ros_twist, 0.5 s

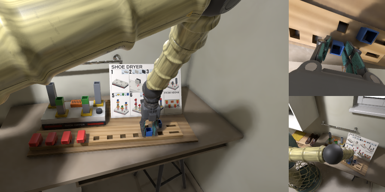R 706 -407 58, 1 0 -100, 48 -88 0, 44. Camera 72 -561 633, 83 24 -51, 32 -95 6

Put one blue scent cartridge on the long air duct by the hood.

twist: {linear: {x: 0.001, y: -0.001, z: 0.000}, angular: {x: 0.00, y: 0.00, z: 0.00}}
gripper: {position: 0.026}
